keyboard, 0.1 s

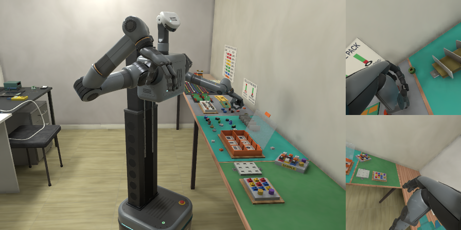R -39 210 919, 0 100 0, 85 0 -53, 96, tips 17 -13 122, 29 106 123, 6 107 125, -18 107 121. L 501 600 1851, 2 100 2, -98 2 -22, 4, tips 17 -31 108, 25 -58 109, 6 -44 66, -13 -41 59. Base. Camera 644, 1 34 94, 100 -2 0

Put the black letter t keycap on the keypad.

L> a6 r4 s21 e4 x3
